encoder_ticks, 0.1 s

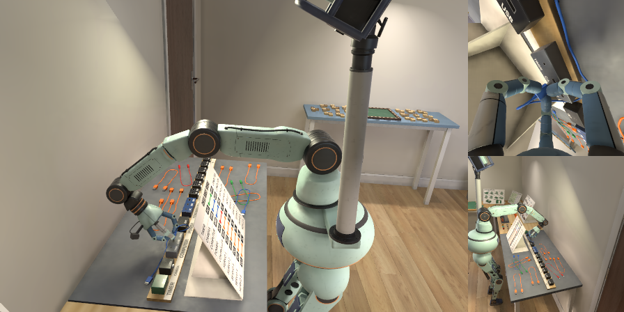R joints -6 74 52 3 94 63, 470 64 62, -71 -1 -71, 38 -85 -37, 13, tips 0 -16 133, 9 5 130, -15 9 133. Torso joints 313. Base. Camera 207 1064 843, 5 -91 -41, -100 -8 4
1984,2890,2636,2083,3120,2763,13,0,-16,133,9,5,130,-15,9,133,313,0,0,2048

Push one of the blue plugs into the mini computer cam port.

1983,2896,2631,2080,3116,2754,0,0,-11,130,9,5,130,-10,2,129,313,0,0,2048
